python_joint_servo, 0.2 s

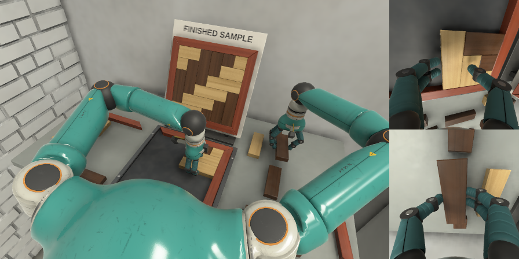R joints 122 82 -99 91 106 -80 -54, 542 -351 58, 0 -1 -100, 7 100 -1, 39, tips 0 -28 145, 12 28 146, -12 29 146. L joints 116 35 -74 117 -98 91 97, 397 -43 44, 23 -4 -97, 96 -17 24, 52, tips 0 35 146, 12 -34 147, -12 -34 147. Torso joints 402. Base. Camera -137 -122 680, 74 13 -66, 20 -98 3
right.servo_j([2.124, 1.437, -1.729, 1.591, 1.857, -1.401, -0.949])
right.gripper.move(0.039)
right.move_thumb(0.000, -0.028, 0.145)
right.move_index(0.012, 0.028, 0.146)
right.move_middle(-0.012, 0.029, 0.146)
left.servo_j([2.021, 0.609, -1.288, 2.042, -1.715, 1.583, 1.695])
left.gripper.move(0.052)
left.move_thumb(0.000, 0.035, 0.146)
left.move_index(0.012, -0.034, 0.147)
left.move_middle(-0.012, -0.034, 0.147)
torso.move(0.402)
base.move(0.000, 0.000, 0.000)

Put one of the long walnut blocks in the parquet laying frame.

right.servo_j([2.159, 1.438, -1.699, 1.722, 1.861, -1.421, -0.799])
right.gripper.move(0.024)
right.move_thumb(0.000, -0.013, 0.141)
right.move_index(0.012, 0.017, 0.143)
right.move_middle(-0.012, 0.015, 0.143)
left.servo_j([2.018, 0.695, -1.244, 2.062, -1.645, 1.586, 1.554])
left.gripper.move(0.053)
